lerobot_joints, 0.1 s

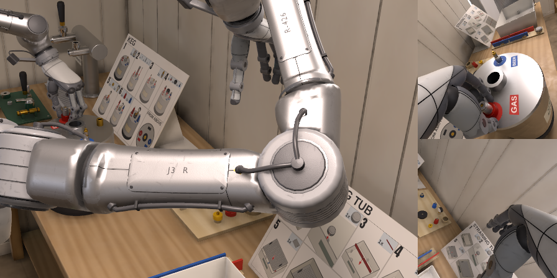R joints 60 86 -15 113 -93 98 -139, 498 -331 539, 0 0 -100, 100 0 0, 104, tips 9 -10 133, 25 112 135, 7 113 135, -11 113 131. L joints 73 76 -83 98 126 -49 -57, 613 334 221, -1 1 -100, -21 98 2, 26, tips 15 -29 134, 25 -73 135, 6 -70 134, -12 -47 60. Torso joints 777. Base. Camera -355 -888 980, 70 53 -48, 62 -79 3
{"right_j1.pos": 59.8, "right_j2.pos": 85.9, "right_j3.pos": -15.3, "right_j4.pos": 113.2, "right_j5.pos": -93.5, "right_j6.pos": 97.6, "right_j7.pos": -139.1, "right_grip.pos": 100, "right_thumb_x.pos": 8.8, "right_thumb_y.pos": -10.0, "right_thumb_z.pos": 133.1, "right_index_x.pos": 24.9, "right_index_y.pos": 112.2, "right_index_z.pos": 134.9, "right_middle_x.pos": 6.5, "right_middle_y.pos": 112.7, "right_middle_z.pos": 135.3, "right_ring_x.pos": -11.4, "right_ring_y.pos": 113.1, "right_ring_z.pos": 131.3, "left_j1.pos": 73.3, "left_j2.pos": 76.3, "left_j3.pos": -83.2, "left_j4.pos": 98.2, "left_j5.pos": 125.7, "left_j6.pos": -49.4, "left_j7.pos": -57.3, "left_grip.pos": 25, "left_thumb_x.pos": 15.1, "left_thumb_y.pos": -29.3, "left_thumb_z.pos": 133.8, "left_index_x.pos": 25.3, "left_index_y.pos": -73.3, "left_index_z.pos": 135.2, "left_middle_x.pos": 6.3, "left_middle_y.pos": -70.4, "left_middle_z.pos": 134.4, "left_ring_x.pos": -11.6, "left_ring_y.pos": -47.0, "left_ring_z.pos": 60.1, "t1.pos": 777.4, "forward.pos": 0.0, "left.pos": 0.0, "turn_left.pos": 0.0}

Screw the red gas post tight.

{"right_j1.pos": 60.1, "right_j2.pos": 85.6, "right_j3.pos": -15.6, "right_j4.pos": 112.9, "right_j5.pos": -93.7, "right_j6.pos": 97.8, "right_j7.pos": -139.2, "right_grip.pos": 100, "right_thumb_x.pos": 8.8, "right_thumb_y.pos": -9.9, "right_thumb_z.pos": 133.1, "right_index_x.pos": 24.9, "right_index_y.pos": 112.2, "right_index_z.pos": 134.9, "right_middle_x.pos": 6.5, "right_middle_y.pos": 112.7, "right_middle_z.pos": 135.4, "right_ring_x.pos": -11.4, "right_ring_y.pos": 113.0, "right_ring_z.pos": 131.4, "left_j1.pos": 75.1, "left_j2.pos": 79.0, "left_j3.pos": -87.5, "left_j4.pos": 103.5, "left_j5.pos": 120.6, "left_j6.pos": -39.6, "left_j7.pos": -44.6, "left_grip.pos": 27, "left_thumb_x.pos": 15.2, "left_thumb_y.pos": -27.8, "left_thumb_z.pos": 134.1, "left_index_x.pos": 25.3, "left_index_y.pos": -74.5, "left_index_z.pos": 135.4, "left_middle_x.pos": 6.3, "left_middle_y.pos": -70.9, "left_middle_z.pos": 134.5, "left_ring_x.pos": -11.1, "left_ring_y.pos": -46.3, "left_ring_z.pos": 60.5, "t1.pos": 776.6, "forward.pos": -0.1, "left.pos": 0.0, "turn_left.pos": 0.0}
